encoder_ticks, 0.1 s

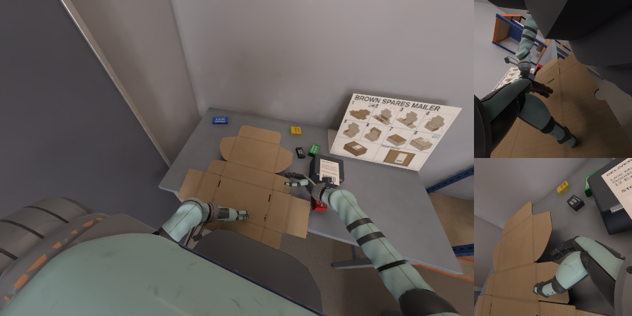R joints 22 28 -38 78 102 -38 52, 459 -43 59, -15 97 -18, 86 4 -50, 61, tips 13 3 104, 18 76 105, 4 76 105. L joints -26 15 -18 121 62 -62 -52, 244 112 9, 28 -13 -95, -37 90 -23, 81, tips 13 11 103, 18 -89 104, 3 -90 105. Torso joints 354. Base. Head 22 52. Camera 77 27 656, 55 23 -80, 37 -93 -1
2302,2368,1614,2941,3208,1610,2641,61,13,3,104,18,76,105,4,76,105,1748,2216,1839,3428,2750,1343,1461,81,13,11,103,18,-89,104,3,-90,105,354,0,0,2048,2294,2636

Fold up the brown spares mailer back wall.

2310,2326,1618,2891,3239,1606,2615,61,13,2,104,18,76,105,4,76,105,1748,2217,1839,3426,2753,1346,1458,81,14,9,104,18,-89,104,3,-90,105,354,0,0,2048,2295,2636
